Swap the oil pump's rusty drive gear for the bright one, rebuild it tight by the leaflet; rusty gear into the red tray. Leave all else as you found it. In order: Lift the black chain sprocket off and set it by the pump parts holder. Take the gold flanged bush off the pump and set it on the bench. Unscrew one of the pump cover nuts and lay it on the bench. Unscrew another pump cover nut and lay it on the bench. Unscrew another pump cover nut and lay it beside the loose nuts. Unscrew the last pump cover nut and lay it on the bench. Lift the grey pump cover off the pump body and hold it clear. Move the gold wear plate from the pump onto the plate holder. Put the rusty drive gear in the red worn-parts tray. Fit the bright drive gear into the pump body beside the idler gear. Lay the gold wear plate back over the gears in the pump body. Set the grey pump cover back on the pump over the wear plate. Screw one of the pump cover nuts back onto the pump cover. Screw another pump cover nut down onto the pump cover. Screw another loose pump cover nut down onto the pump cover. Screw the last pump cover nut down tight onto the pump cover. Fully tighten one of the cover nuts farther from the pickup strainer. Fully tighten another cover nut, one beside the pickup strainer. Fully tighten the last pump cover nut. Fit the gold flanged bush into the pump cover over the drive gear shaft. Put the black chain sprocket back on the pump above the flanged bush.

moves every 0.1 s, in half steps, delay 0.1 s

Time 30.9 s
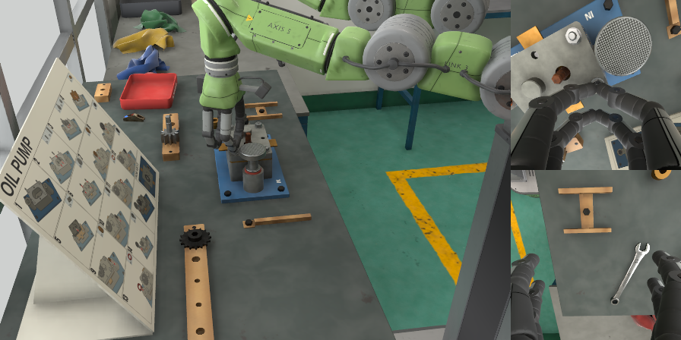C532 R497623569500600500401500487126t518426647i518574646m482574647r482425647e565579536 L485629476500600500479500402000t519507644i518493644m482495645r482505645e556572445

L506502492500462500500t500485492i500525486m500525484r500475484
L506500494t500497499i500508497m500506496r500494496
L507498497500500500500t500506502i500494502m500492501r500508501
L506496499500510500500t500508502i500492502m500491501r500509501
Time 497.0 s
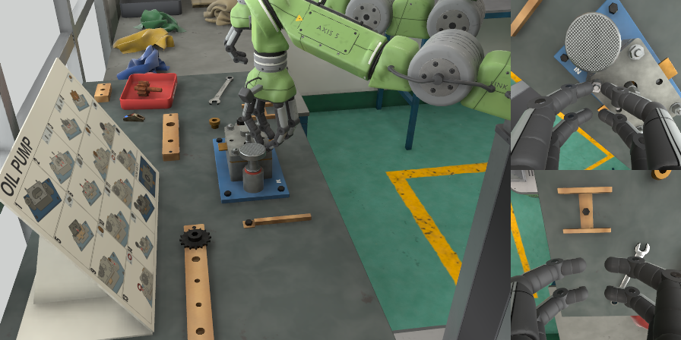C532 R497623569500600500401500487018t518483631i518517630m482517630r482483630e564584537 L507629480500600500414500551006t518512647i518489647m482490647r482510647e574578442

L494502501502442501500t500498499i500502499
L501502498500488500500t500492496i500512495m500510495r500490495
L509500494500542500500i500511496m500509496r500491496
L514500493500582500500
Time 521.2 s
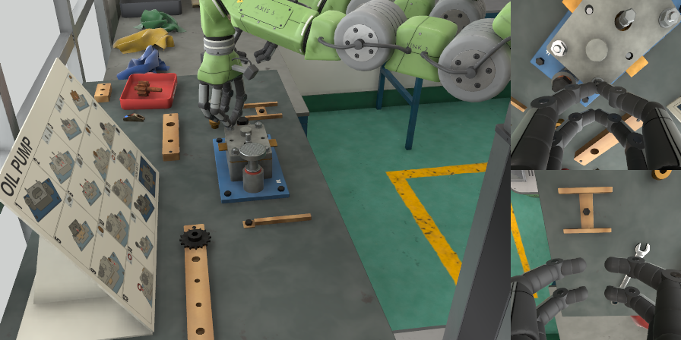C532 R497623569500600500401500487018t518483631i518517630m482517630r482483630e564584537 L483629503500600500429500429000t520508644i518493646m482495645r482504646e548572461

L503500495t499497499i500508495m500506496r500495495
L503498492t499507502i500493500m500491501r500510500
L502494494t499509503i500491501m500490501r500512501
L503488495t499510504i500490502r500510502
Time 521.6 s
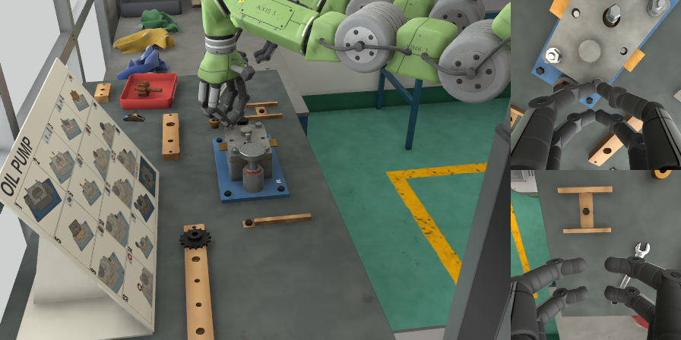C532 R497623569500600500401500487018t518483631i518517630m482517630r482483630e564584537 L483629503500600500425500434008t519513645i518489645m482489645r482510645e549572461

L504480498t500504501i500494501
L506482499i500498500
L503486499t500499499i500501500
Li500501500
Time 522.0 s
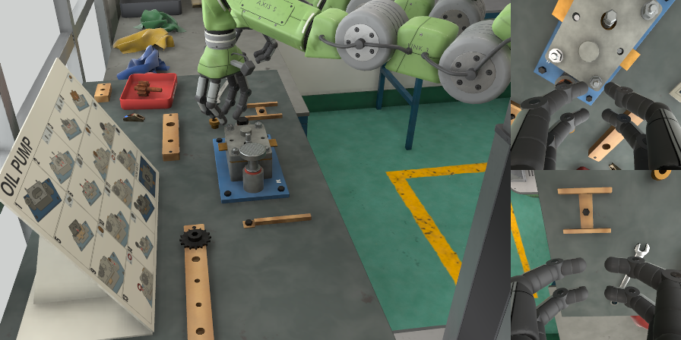C532 R497623569500600500401500487018t518483631i518517630m482517630r482483630e564583537 L484626503500600500425500434017t519517647i518483646m482484646r482516647e549571461

hold
hold
hold
L503492495500498500500
L504484491500494500500
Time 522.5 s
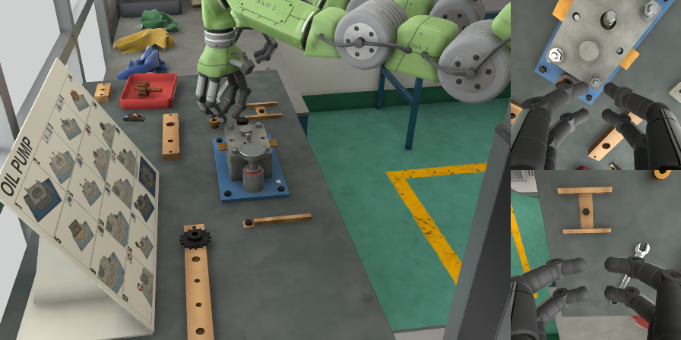C532 R497623569500600500401500487018t518483631i518517630m482517630r482483630e564583537 L483625503500600500425500434016t518516646i518484647m482484646r482516647e549570461

L504480476499482497500
L504480462498470496500
L506484441496454492500
L507492425494440491500e495494468
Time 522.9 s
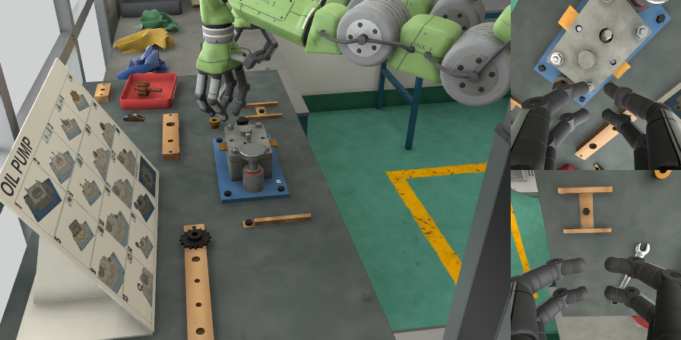C532 R497623569500600500401500487018t518483631i518517630m482517630r482483630e564583537 L484621495503600498441500419016t518516646i518484647m482484646r482516647e549567457

L506498420495434489500e493500464
L504504418495434489500e491504463
L504510430497444491500e492504466
L504516447498458492500
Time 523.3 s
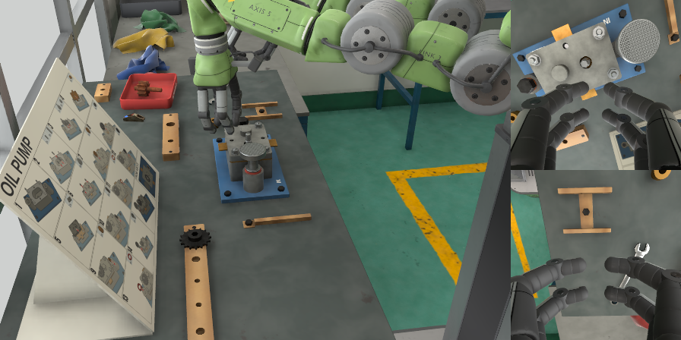C532 R497623569500600500401500487018t518483631i518517630m482517630r482483630e564583537 L484622480510599498479500402016t518516646i518484647m482484646r482516647e549568451

L504518469499474494500
L504520483499488497500
L504512493
hold
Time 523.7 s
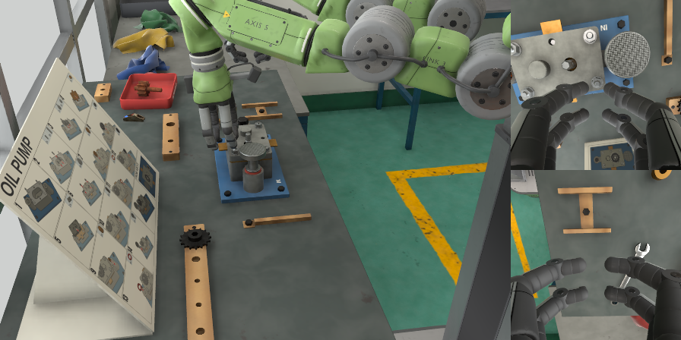C532 R497623569500600500401500487018t518483631i518517630m482517630r482483630e564583537 L485626475513599500495500400016t518516646i518484647m482484646r482516647e549570447

L504498498500500500500
hold
L504498498500502500500
L504500501501512503500
L505500503499526504500
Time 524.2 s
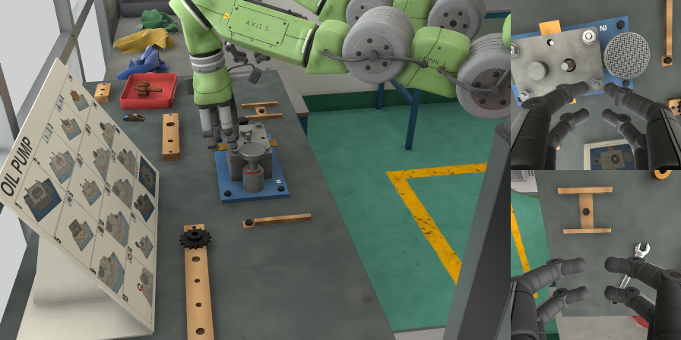C532 R497623569500600500401500487018t518483631i518517630m482517630r482483630e564583537 L485626475513599499492500400016t518516646i518484647m482484646r482516647e549570447

L508502506502550508500
L510502507505570511500
L512508508505576511500
L509510508505570511500
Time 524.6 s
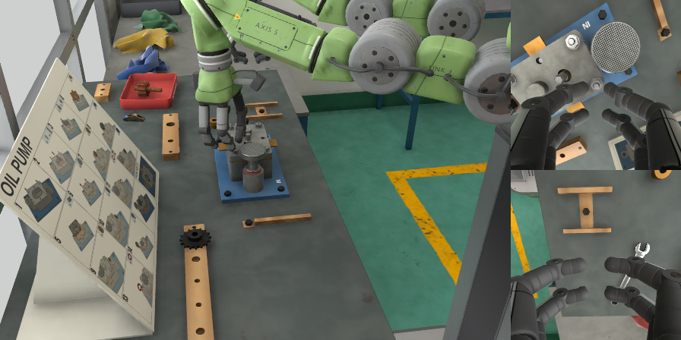C532 R497623569500600500401500487018t518483631i518517630m482517630r482483630e564583537 L486627476507600498455501410016t518516646i518484647m482484646r482516647e552575447

L508514506504552508500
L506514502504532505500t500498500i500503500m500502500r500497500
Lt500496500i500505500m500504500r500495500
Lt500496500i500505500m500504500r500495500
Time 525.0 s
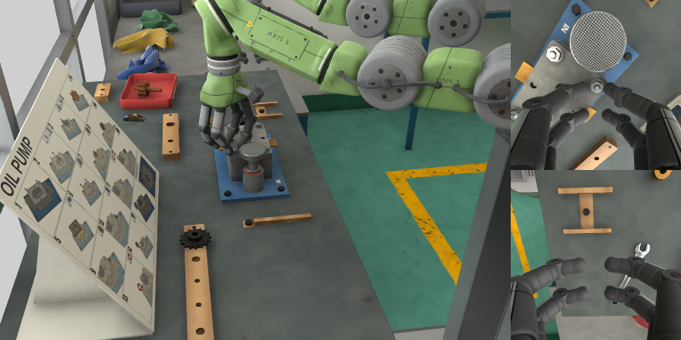C532 R497623569500600500401500487018t518483631i518517630m482517630r482483630e564583537 L487630478501600499428500430012t518515646i518486647m482486646r482514647e556582447

L501498498500500500500t500496500i500505500m500504500r500495500
Lt500501500i500501500m500504500r500495500
Li500500499m500504500r500495500
Li500500499m500504500r500495500
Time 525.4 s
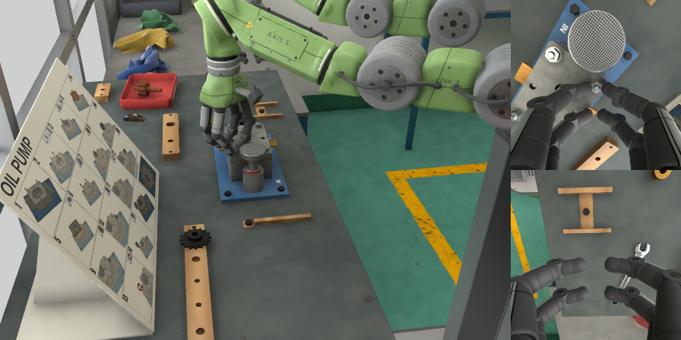C532 R497623569500600500401500487018t518483631i518517630m482517630r482483630e564583537 L487630478501600499428500430011t518514647i518487647m482490646r482509647e555582447

Lm500505500r500496500
Lm500505500
Lt500490496i500515494m500514493r500485492
Lt500479490i500529484m500527483r500471482
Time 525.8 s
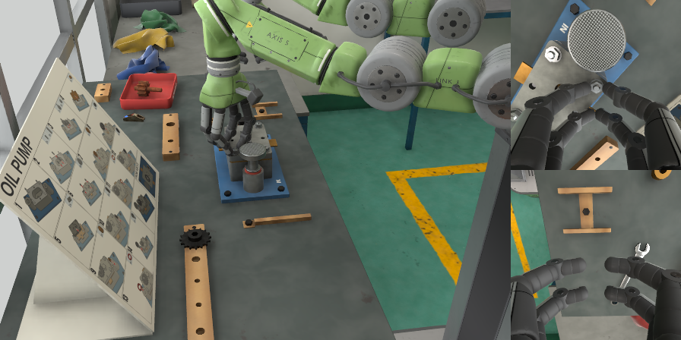C532 R497623569500600500401500487018t518483631i518517630m482517630r482483630e564583537 L487630478501600499428500430010t518513646i518488646m482494647r482506647e555582447

Lt500472484i500539474m500536472r500462470
L504500498t500476486i500535477m500534475r500464473
Lt500481489i500531480r500465475
Lt500480488i500532479r500464474
Li500532478m500534475r500464473
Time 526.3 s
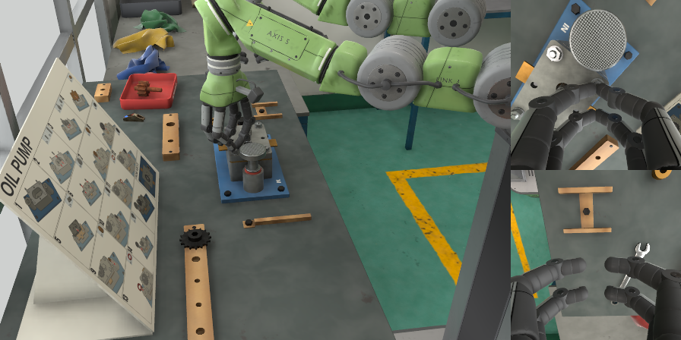C532 R497623569500600500401500487018t518483631i518517630m482517630r482483630e564583537 L487629478501600499428500430000t518507644i518493644m482495645r482504646e555582447

hold
L502504497500504500500
L504504498502520501500
L508504498502536501500
L508504498502544501500
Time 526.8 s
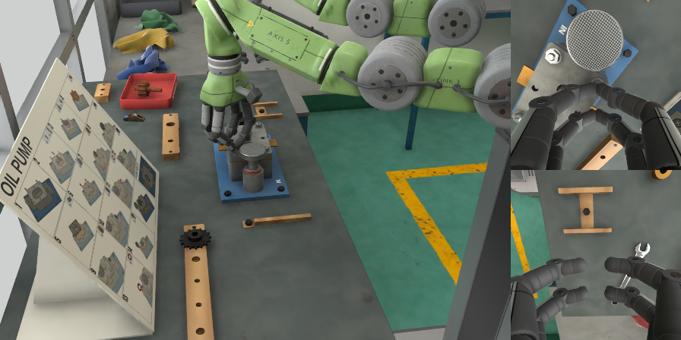C532 R497623569500600500401500487018t518483631i518517630m482517630r482483630e564583537 L487629479500600500420500440000t518507644i518493644m482495645r482504646e556582447

L508504498502544501500
L507502497500530500500t500486492i500524485m500525483r500473482
L502500497500506500500t500498499i500507497m500506496r500493495
L497498493498462499500t500507503i500494502m500492501r500509501
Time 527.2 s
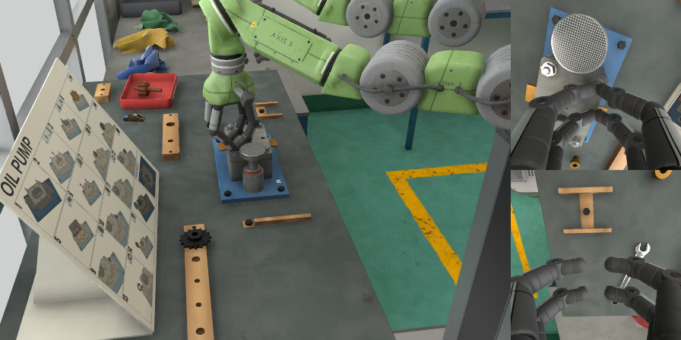C532 R497623569500600500401500487018t518483631i518517630m482517630r482483630e564583537 L488629479500600500409500458000t518507644i518493644m482495645r482504646e556584447

L492498490497424498500t500509503i500492502m500491501r500511501e487484501
L490500486495406497500t500510504i500490503m500492502
L492500487496402492500t500507502i500494502r500505501
L493500486495402487500t500501500i500498500
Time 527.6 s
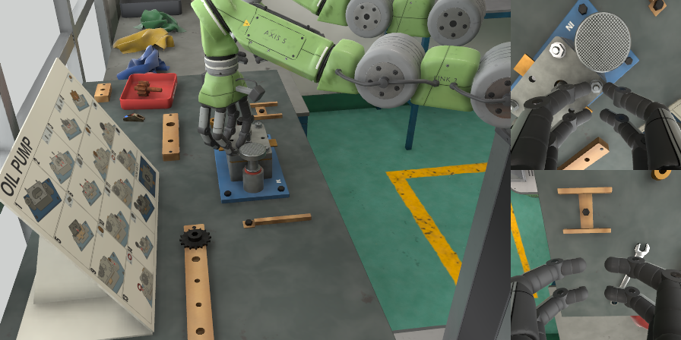C532 R497623569500600500401500487018t518483631i518517630m482517630r482483630e564583537 L486629477505600498452501412016t518517647i518484647m482486647r482514647e553578447

L494500484494410484500t500498499i500501500
L498504489497442491500
L502504494499478497500t500497500i500503500m500503500r500497500
Lt500495500i500505500m500505500r500495500
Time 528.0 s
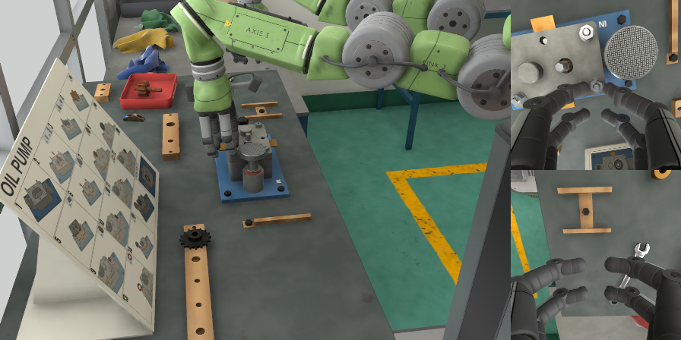C532 R497623569500600500401500487018t518483631i518517630m482517630r482483630e564583537 L485630475513599499494500400014t518515646i518485647m482486647r482515647e549572447

L504500498i500505500m500506500r500494500
Lt501500500i500502500m500506500r500494500
Lt500501500i500500499m500506500r500494500
Lt500498499i500503499m500502499r500498499
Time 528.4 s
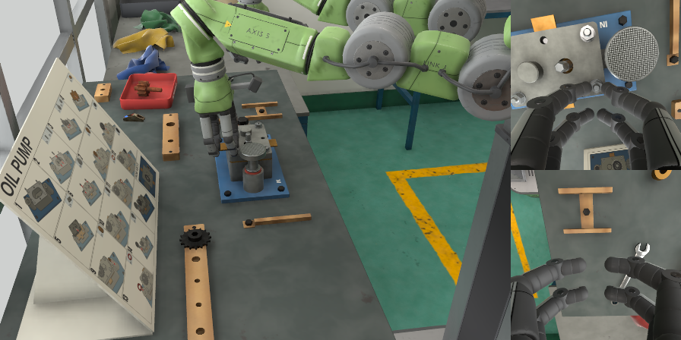C532 R497623569500600500401500487018t518483631i518517630m482517630r482483630e564583537 L485630475513599499494500400010t519514647i518487647m482492647r482509647e549572447

Lt500486495i500517493m500515492r500485492
Lt500476488i500531483m500528481r500472481
Lt500470482i500539474m500536473r500464473
Lr500465475
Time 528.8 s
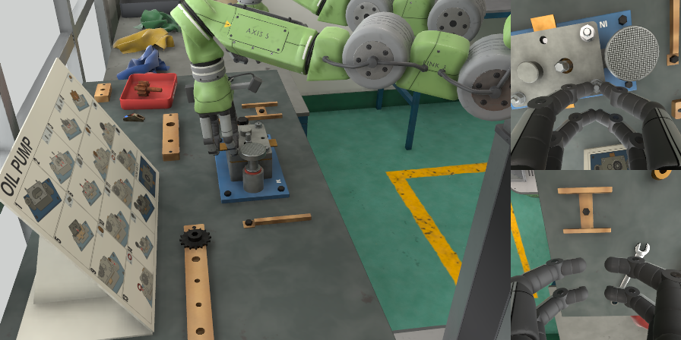C532 R497623569500600500401500487018t518483631i518517630m482517630r482483630e564583537 L485630475513599499494500400000t519508645i518493645m482495645r482505645e549572447

Lt500479487i500533478m500533477r500467477
Lt500478486i500534477m500534476r500466476
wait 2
L506504502501524506500
L508504506500548510500
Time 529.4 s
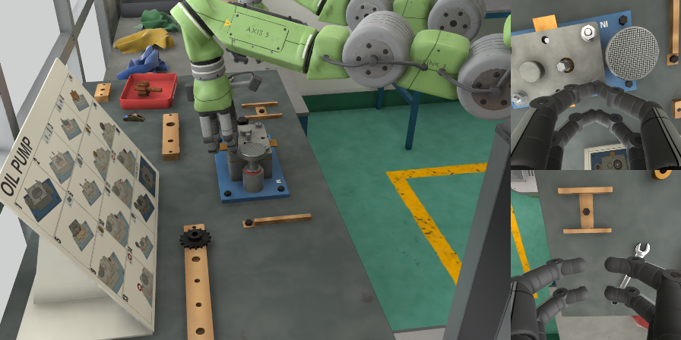C532 R497623569500600500401500487018t518483631i518517630m482517630r482483630e564583537 L485630475512599499488500401000t519506644i518493645m482495645r482505645e549573447

L510504507502558511500
L511504505503560509500
L511504505504560508500
Re497498501 L511504502504560508500e516536498
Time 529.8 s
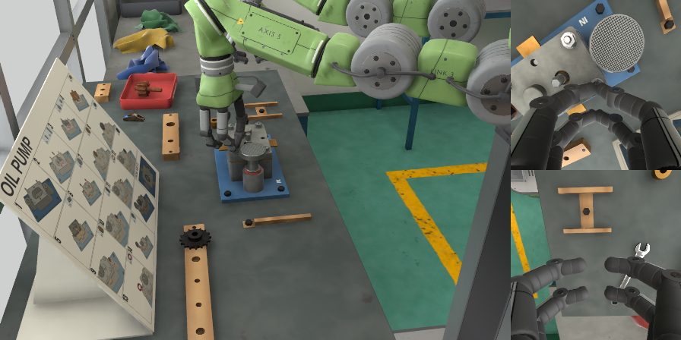C532 R497623569500600500401500487018t518483631i518517630m482517630r482483630e564583537 L486629477505600498453500412000t518506644i518493645m482495645r482505645e553577447

L511504502504560505500
L511504502504560505500
L512506501503560502500
L510504500502556501500
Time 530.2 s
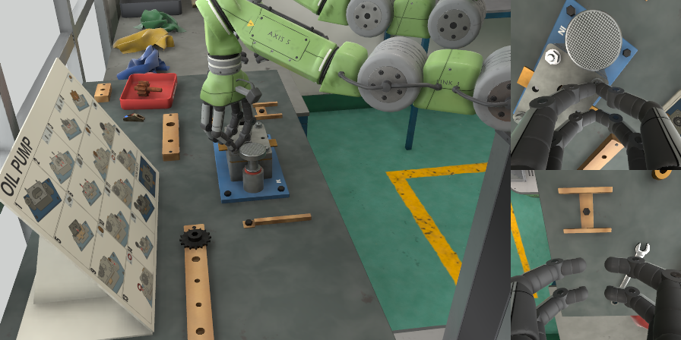C532 R497623569500600500401500487018t518483631i518517630m482517630r482483630e564583537 L487629479500600499420500440000t519507644i518493645m482495645r482505645e555582447

L508502498500536500500t500484491i500526484m500525484r500475484
L502500497500508500500t500497498i500508496m500506496r500494496
L497500493500464500500t500507502i500494501m500492502r500508502
L492498490498424499500t500509503i500492502m500490502r500510502
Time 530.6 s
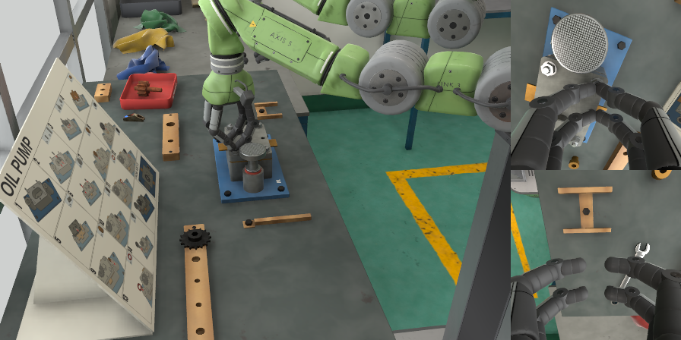C532 R497623569500600500401500487018t518483631i518517630m482517630r482483630e564583537 L488629479501600499411500454000t518507644i518492645m482494645r482506645e556584447

L490500486496406495500t500510503i500490502
L490502486494402491500t500509502i500494501
L491500484493402488500t500504500i500498500e468462500
L495500487496410485500t500499500i500501500r500501500e465462498
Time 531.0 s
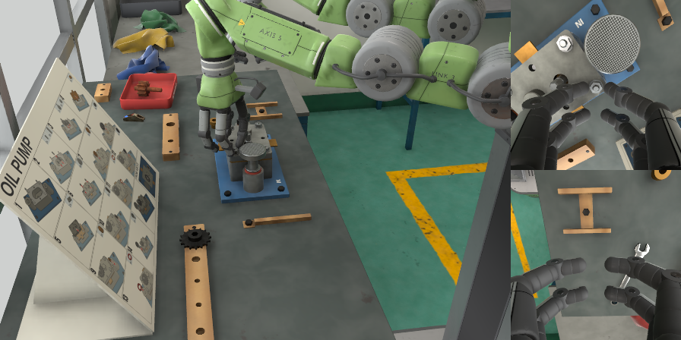C532 R497623569500600500401500487018t518483631i518517630m482517630r482483630e564583537 L485629476508600498469500405018t518518647i518484646m482486647r482515647e551575447

L500502490498442489500t500497499r500499500
L502504494t500496500i500502500m500503500r500497500
Lt500494500i500505500m500505500r500495500
Lt500495500m500505500r500495500
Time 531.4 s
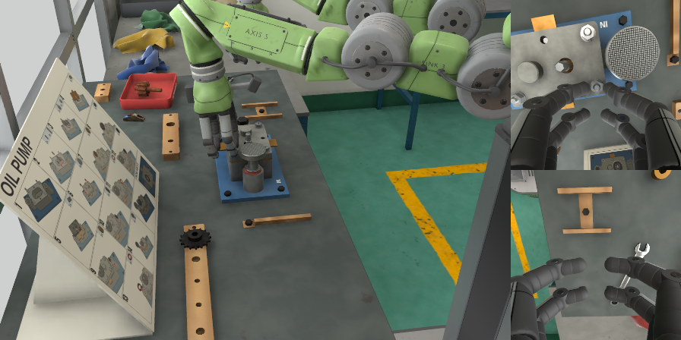C532 R497623569500600500401500487018t518483631i518517630m482517630r482483630e564583537 L485630475514599499494500400013t518515647i518485646m482486647r482514647e549572447

Lt500499500i500505500m500505500r500495500
Li500500499m500505500r500495500
Lm500505500r500495500
Lt500493497i500508497m500507497r500493497
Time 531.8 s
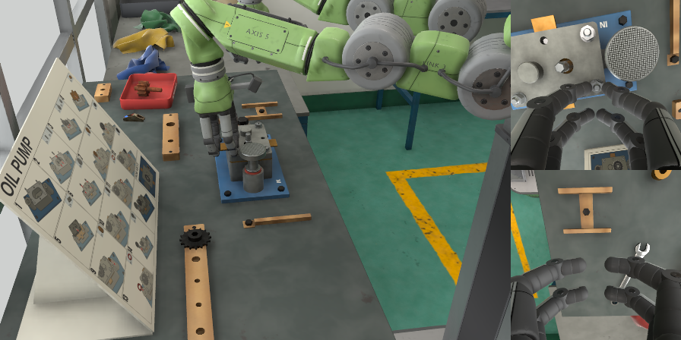C532 R497623569500600500401500487018t518483631i518517630m482517630r482483630e564583537 L485630475513599499494500400011t518514647i518487646m482493647r482507647e549572447

Lt500482492i500524489m500521488r500479488
Lt500473485i500536479m500533477r500467477
Lt500471483i500539475m500536474r500465474
Lt500479488i500532479m500533477r500468477
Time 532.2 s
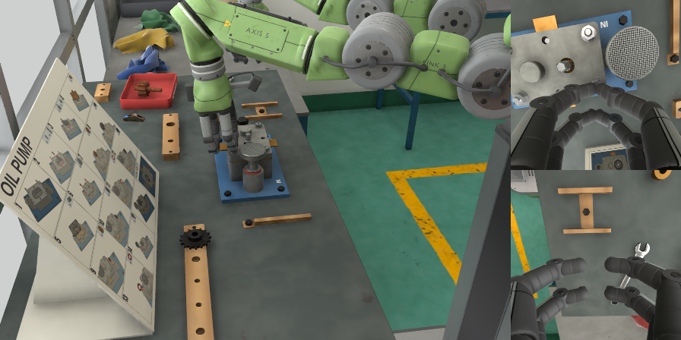C532 R497623569500600500401500487018t518483631i518517630m482517630r482483630e564583537 L485630475513599500494500400000t518507644i518493645m482495645r482505645e549572447

Lt500478487i500533478m500533476r500467477
Lt500477486i500534477m500534475r500466476
Li500534476r500466475
hold
L505504496499502502500
L506504499499520504500
L508504503502540508500
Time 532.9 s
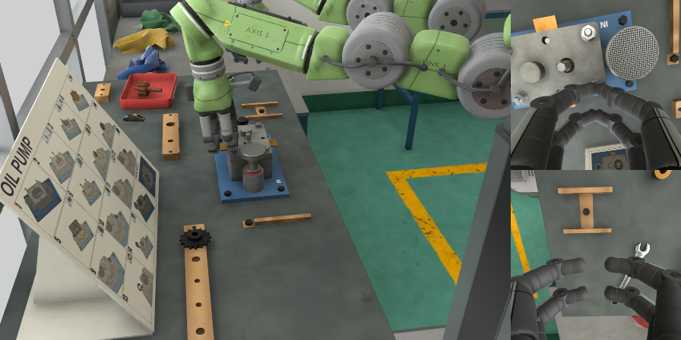C532 R497623569500600500401500487018t518483631i518517630m482517630r482483630e564583537 L485630475512599499492500400000t518507645i518493645m482495645r482505645e549573447

L509504504502550511500
L509504504503552509500
L509504504503552507500
L509504501503550507500i500534477r500467476
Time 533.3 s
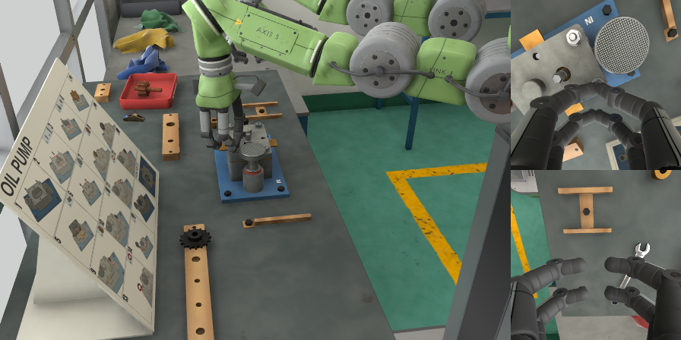C532 R497623569500600500401500487018t518483631i518517630m482517630r482483630e564583537 L485629477506600498462501408000t519507645i518493645m482495645r482505645e552577447

L507502500501532506500t500484491i500525485m500525484r500475484
L505500496t500497498i500507496m500505496r500495496
L503498495t500507501i500492501m500491501r500509501
L503494495500502500500t499509502i500490502m500489502r500511502
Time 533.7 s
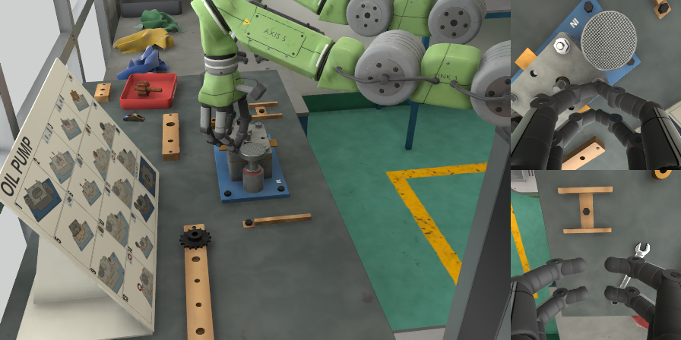C532 R497623569500600500401500487018t518483631i518517630m482517630r482483630e564583537 L486629478502600498442500419000t519508645i518493645m482494645r482506645e554580447

L503486495t499510503i500489503
L502480497i500494501m500494501
L502482497t500501500i500498500r500502500
L503488499
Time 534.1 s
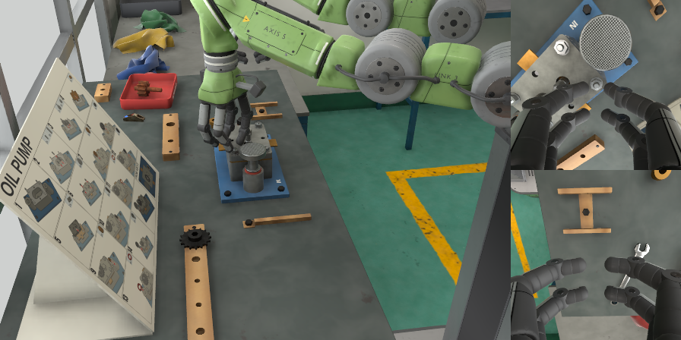C532 R497623569500600500401500487018t518483631i518517630m482517630r482483630e564583536 L486627477502600498441500419017t518517647i518483647m482485647r482515647e554578447

Li500501500
hold
hold
L502502497500496500500
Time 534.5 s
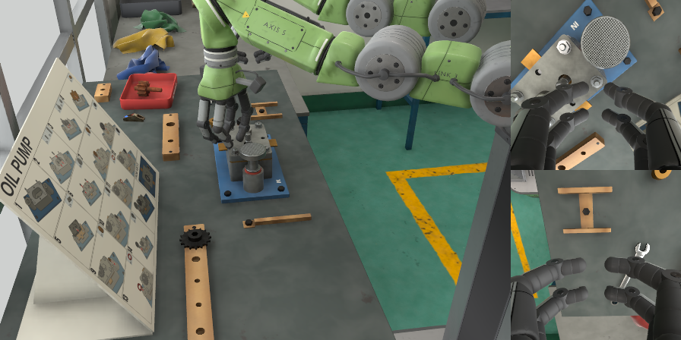C532 R497623569500600500401500487018t518483631i518517630m482517630r482483630e564583537 L486626477503600498441500419016t518516647i518484646m482484647r482516646e554577447

L502506497500492500500
L502512497500490500500
L502516497498490499500
L502514497
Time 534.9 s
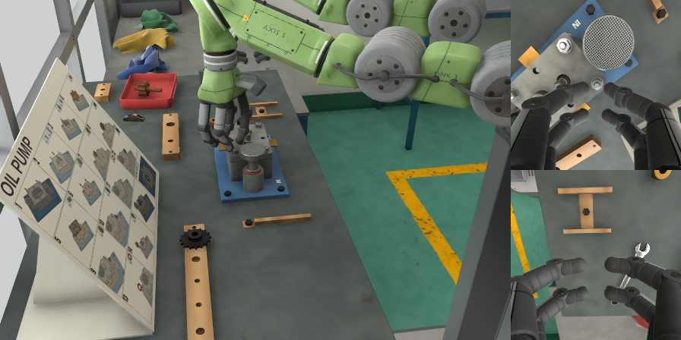C532 R497623569500600500401500487018t518483631i518517630m482517630r482483630e564583537 L486628477503600498447500415016t518516647i518484646m482484647r482516646e554578447

L501510498500496500500
L502508497
Li500499500
hold
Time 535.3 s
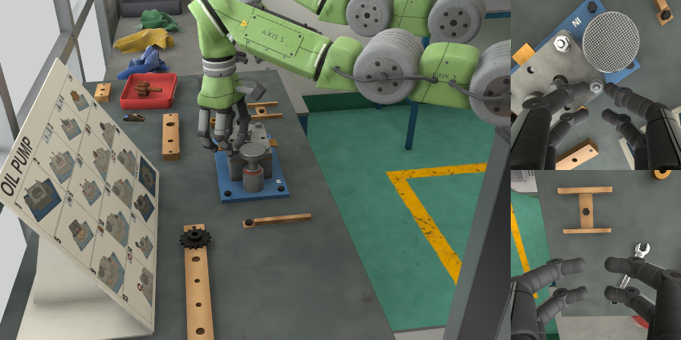C532 R497623569500600500401500487018t518483631i518517630m482517630r482483630e564583537 L486630477504600498448500414015t518516647i518485646m482484647r482516646e554579447

Lt500497500i500502500m500503500r500498500
Lt500495500i500504500m500505500r500495500
L503498499
Lt500501500i500504500m500505500r500495500
Lt500502500i500504500m500505500r500495500
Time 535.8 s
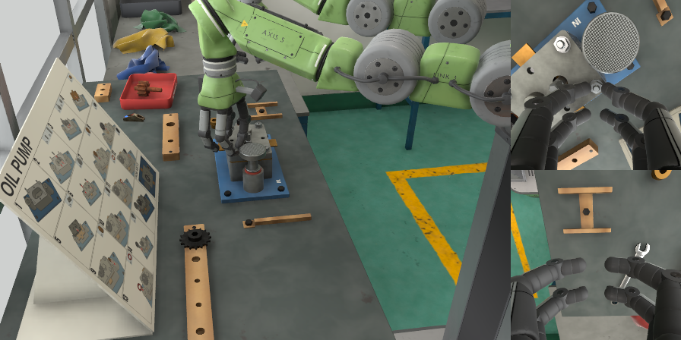C532 R497623569500600500401500487018t518483631i518517630m482517630r482483630e564583537 L486630477503600498448500414009t518512647i518488646m482488647r482512646e554579447

Li500499500m500505500r500495500
Lm500505500r500495500
Lt500499499i500502499m500501499r500499499
Lt500488495i500518492m500515492r500485492
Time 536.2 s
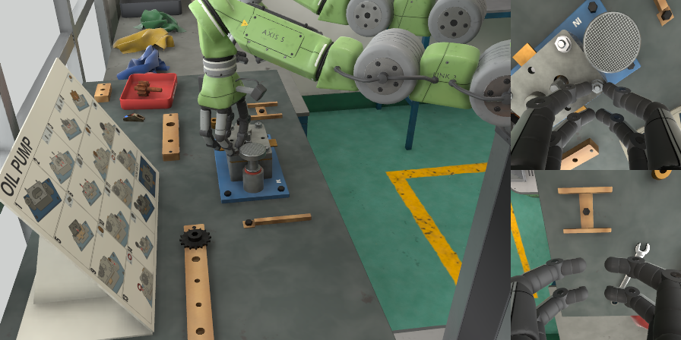C532 R497623569500600500401500487018t518483631i518517630m482517630r482483630e564583537 L486630477504600498448500414012t518515647i518487647m482493647r482507647e554579447

Lt500478489i500532482m500529481r500472481
Lt500473485i500540474m500536474r500464474
Lt500478488i500533479m500533478r500468478
Li500532479m500533477r500467478
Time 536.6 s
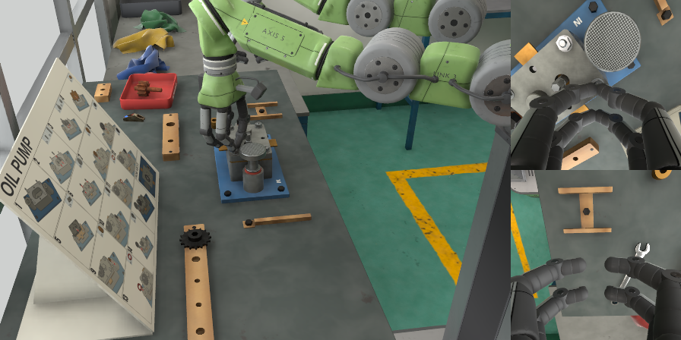C532 R497623569500600500401500487018t518483631i518517630m482517630r482483630e564583537 L486629477503600498448500414000t518507644i518494644m482495645r482505645e554579447

Lt500479488i500533477m500534476r500467476
Lr500466476
L503504495500504500500
L507504497502522501500
L507504500502542504500
L510504500504554505500
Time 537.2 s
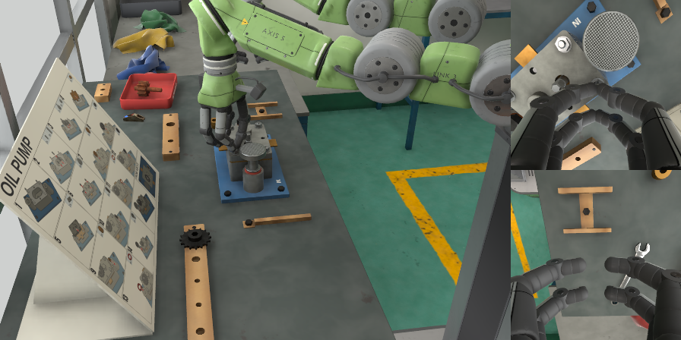C532 R497623569500600500401500487018t518483631i518517630m482517630r482483630e564583537 L486629478503600498443500418000t518507644i518493645m482495645r482505645e554579447

L510504500503556502500
Re497498501 L510504500502556501500e506524499
L511504498502554501500t499479487r500467476
L508504496500536500500t499485491i500526484m500525484r500475484
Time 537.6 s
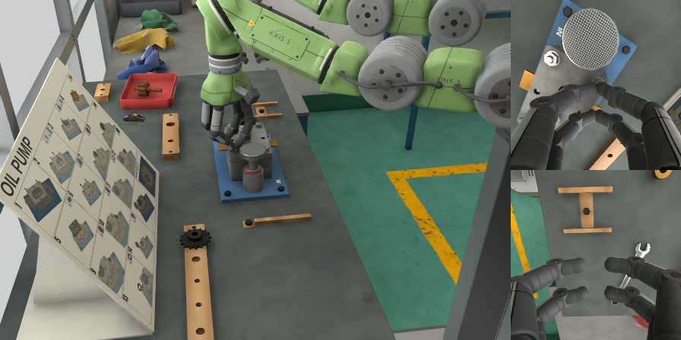C532 R497623569500600500401500487018t518483631i518517630m482517630r482483630e564582537 L487629479500600500417500445000t519508644i518493645m482495645r482505645e556583447

L506502492500508500500t499497498i500508495m500506496r500494496
L499500487498464499500t499506502i500494500m500492501r500508501
L494500484497426498500t499507503i500492501m500490502r500510502
L491500484494406494500t500509503i500491502
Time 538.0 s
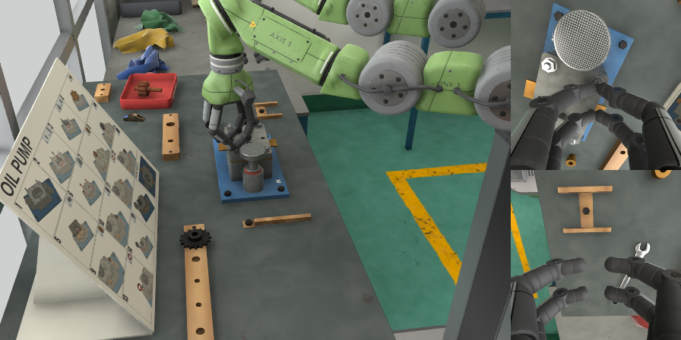C532 R497623569500600500401500487018t518483631i518517630m482517630r482483630e564582536 L487629478501600499419500441003t518510645i518491645m482492645r482508645e555582447

L492500487494402491500i500492502
L492500487493402488500t500501500i500497501
L495502487494410484500t500498500i500501500
L498502492498442489500
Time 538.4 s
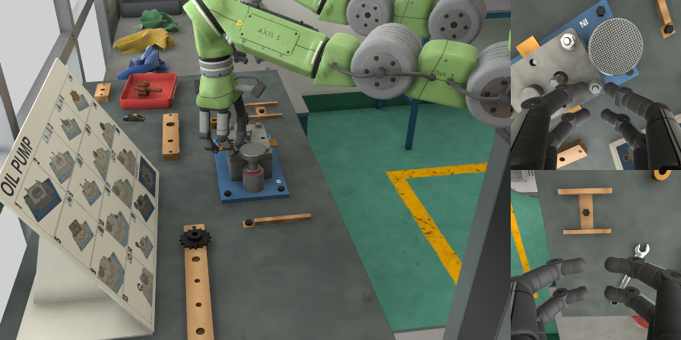C532 R497623568500600500401500487018t518483631i518517630m482517630r482483630e564582536 L485629476508600498469501405018t518517647i518483647m482485647r482515647e552575447

L502504494t500497500i500503500m500503500r500497500
L503504495500498500500t500495500i500505500m500505500r500495500
Lt500499500i500505500m500506500
Li500505500m500506500r500495500
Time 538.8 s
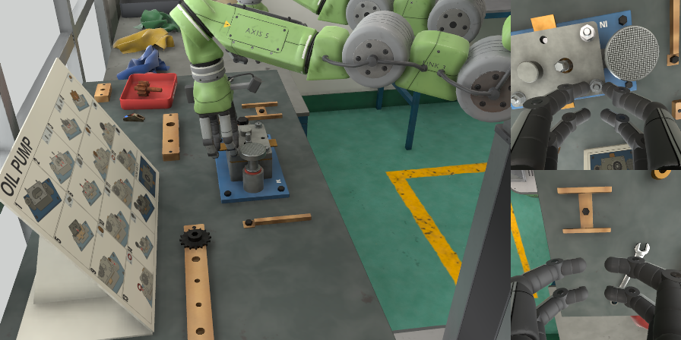C532 R497623569500600500401500487018t518483631i518517630m482517630r482483630e564582536 L485630475514599499494500400012t518514647i518486647m482487647r482513647e549571447

Li500500499m500506500r500495500
Li500500499m500505499r500495500
L504500498t500498499i500503499m500502499r500499499
Lt500487495i500518493m500515492r500485492
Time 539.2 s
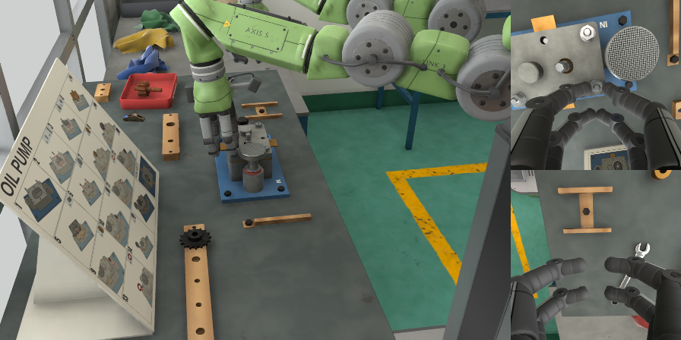C532 R497623569500600500401500487018t518483631i518517630m482517630r482483630e564582537 L485630475514599499494500400012t518514647i518487646m482493647r482508647e549571447

Lt500477489i500532483m500529482r500472482
Lt500471483i500540473m500537472r500463473
Lt500478487i500531481m500531478r500469479
Lt500480488i500532479m500532477r500468478
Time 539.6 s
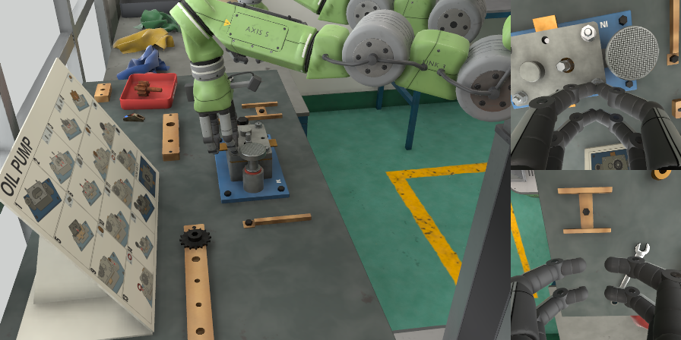C532 R497623569500600500401500487018t518483631i518517630m482517630r482483630e564582537 L485630475513599499494500400000t518507645i518492645m482496645r482505645e549571447

Li500533479r500467478
Lt500479487i500534477m500533476r500466476
Lt500478486i500535476m500534475
L505504496499502502500m500535474r500465475
L506504499499514504500
L506504502501526506500m500534475
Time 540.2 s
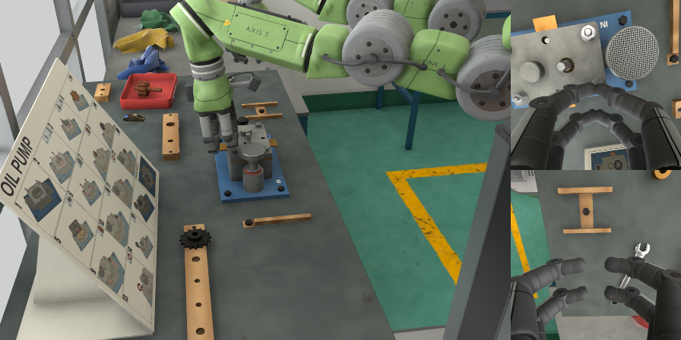C532 R497623569500600500401500487018t518483631i518517630m482517630r482483630e564582536 L485630475513599499494500400000t518508645i518492645m482496645r482505645e549571447

L507500500499522504500t500484491i500526484m500525483r500475484
L507498497t499497498i500508496m500505496r500494496
L505496496t499507502i500494501m500490501r500509501
L505492496t499509502i500491502m500489502r500510502
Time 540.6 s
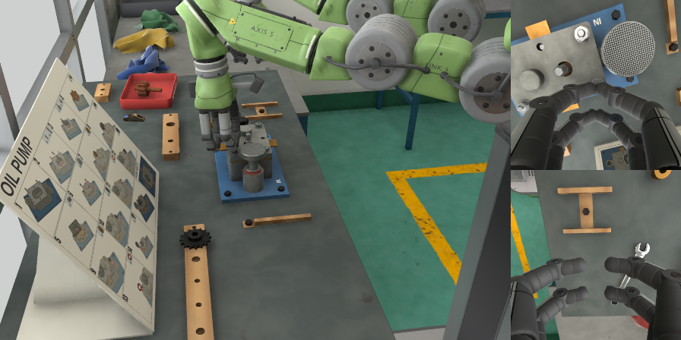C532 R497623569500600500401500487018t518483631i518517630m482517630r482483630e564582536 L485629476510599498481500402000t519508645i518492645m482495645r482506645e550573447

L505486496t500509502i500490502m500490502
L502482497t500505501i500494501
L501484498t500501500i500498500
L501488498t500499500r500501500
